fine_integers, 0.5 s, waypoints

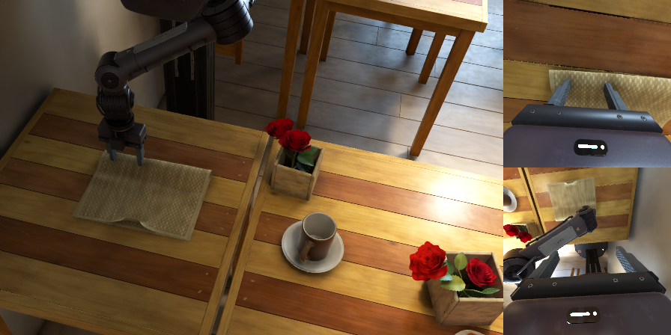R 442 23 1317, 0 0 -100, 0 -100 0, 110. L 489 23 817, 0 0 -100, -3 100 0, 65. Camera 1345 499 1892, -65 -11 -76, -23 97 6
44165,2278,131739,31400,5,-37,11000,48921,2264,81728,518,-31371,15,6504

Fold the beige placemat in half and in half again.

44141,2245,131764,31389,10,-38,11000,55264,-2689,84650,530,-31356,-78,3804
